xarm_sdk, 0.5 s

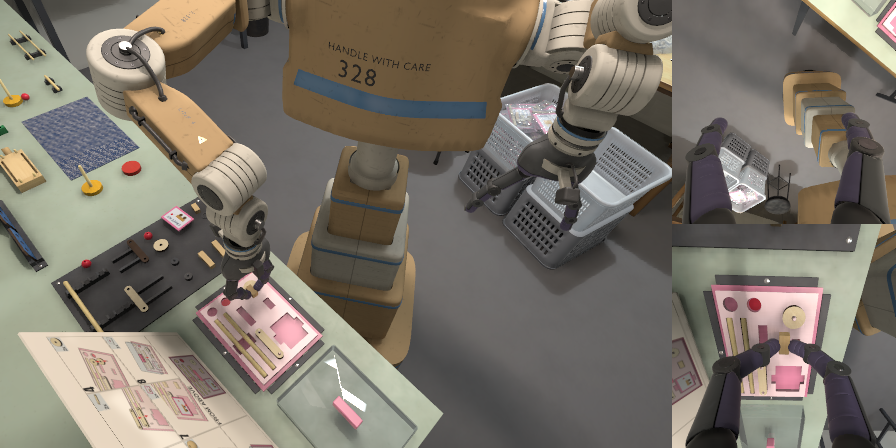R 401 -187 55, 0 0 -100, -82 57 0, 7, tips 0 -12 146, 0 12 146. L 299 233 290, 0 0 -100, 0 -100 0, 126, tips 0 75 146, 0 -74 147. Base. Camera 748 -13 757, -61 -5 -79, -18 98 8
right.set_servo_cartesian([401.3, -187.0, 55.5, 180.0, 0.1, -124.7])
right.set_gripper_position(48)
right.move_thumb(0.0, -11.9, 145.7)
right.move_index(0.0, 11.8, 146.3)
left.set_servo_cartesian([299.1, 232.7, 289.9, -179.9, 0.1, -0.1])
left.set_gripper_position(850)
left.move_thumb(0.0, 74.6, 146.0)
left.move_index(0.0, -74.1, 146.5)
base.move(0.0, 0.0, 0.0)

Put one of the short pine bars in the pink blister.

right.set_servo_cartesian([400.5, -154.1, 30.5, 179.8, 0.4, -124.5])
right.set_gripper_position(0)
right.move_thumb(0.0, -4.3, 142.8)
right.move_index(0.0, -0.3, 141.2)
left.set_servo_cartesian([299.0, 233.1, 289.9, -179.9, 0.0, -0.1])
